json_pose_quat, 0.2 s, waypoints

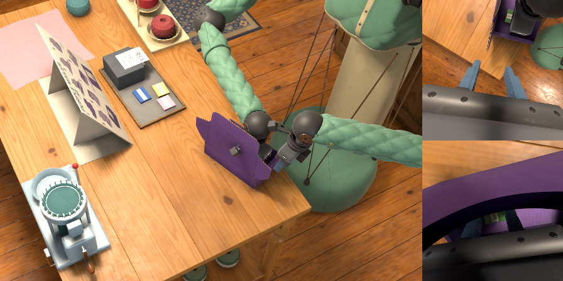R 690 139 24, 0 0 -100, 21 -98 0, 38. L 708 280 214, 8 -17 -98, -98 -22 -4, 45. Base. Camera 1531 851 1641, -40 -43 -81, -79 61 6
{"right": {"position": [0.690, 0.139, 0.024], "rotation": [0.001, 0.994, 0.108, -0.001], "gripper": 0.038}, "left": {"position": [0.708, 0.280, 0.214], "rotation": [0.041, 0.776, -0.625, 0.082], "gripper": 0.045}, "base": [0.000, 0.000, 0.000]}

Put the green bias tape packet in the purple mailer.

{"right": {"position": [0.689, 0.140, 0.019], "rotation": [0.002, 0.994, 0.108, -0.001], "gripper": 0.028}, "left": {"position": [0.707, 0.281, 0.214]}}
